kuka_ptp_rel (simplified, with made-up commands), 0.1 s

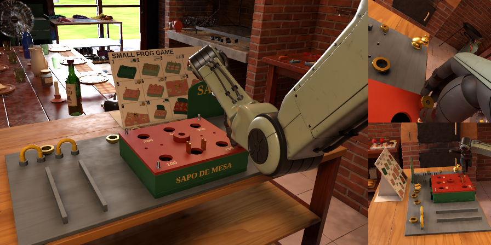R joints -3 31 74 -38 -105 86, 677 -98 112, 1 0 -100, -6 -100 0, 19, tips 16 36 149, 31 73 150, 8 75 149, -14 52 68. Torso joints 830. Base. Camera -85 308 522, 88 -27 -39, -28 -96 3

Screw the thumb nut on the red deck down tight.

PTP_REL {A1 -0.02, A2 0.16, A3 -0.21, A4 0.00, A5 -0.40, A6 0.75}
GRIP(3.4)
